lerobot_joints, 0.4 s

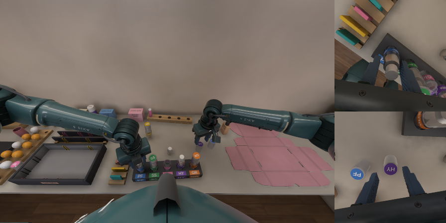R joints 75 43 -91 104 -104 81 -137, 440 -174 925, 1 0 -100, -32 95 0, 48. L joints 93 36 -115 127 -102 71 119, 322 120 940, 0 1 -100, 46 -89 -1, 38. Torso joints 473. Base. Head 0 41. Camera 113 0 1408, 75 0 -66, 0 -100 0
{"right_j1.pos": 74.6, "right_j2.pos": 43.2, "right_j3.pos": -91.3, "right_j4.pos": 103.8, "right_j5.pos": -104.1, "right_j6.pos": 80.8, "right_j7.pos": -136.7, "right_grip.pos": 43, "left_j1.pos": 93.1, "left_j2.pos": 36.5, "left_j3.pos": -114.9, "left_j4.pos": 126.6, "left_j5.pos": -102.5, "left_j6.pos": 70.8, "left_j7.pos": 119.4, "left_grip.pos": 35, "t1.pos": 472.9, "forward.pos": 0.0, "left.pos": 0.0, "turn_left.pos": 0.0, "pan.pos": -0.1, "tilt.pos": 41.4}

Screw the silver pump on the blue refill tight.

{"right_j1.pos": 74.5, "right_j2.pos": 43.2, "right_j3.pos": -91.3, "right_j4.pos": 103.7, "right_j5.pos": -104.2, "right_j6.pos": 80.8, "right_j7.pos": -136.7, "right_grip.pos": 43, "left_j1.pos": 90.9, "left_j2.pos": 37.1, "left_j3.pos": -112.6, "left_j4.pos": 126.5, "left_j5.pos": -103.1, "left_j6.pos": 72.9, "left_j7.pos": 142.6, "left_grip.pos": 35, "t1.pos": 472.9, "forward.pos": 0.1, "left.pos": 0.1, "turn_left.pos": 0.0, "pan.pos": -0.1, "tilt.pos": 41.3}
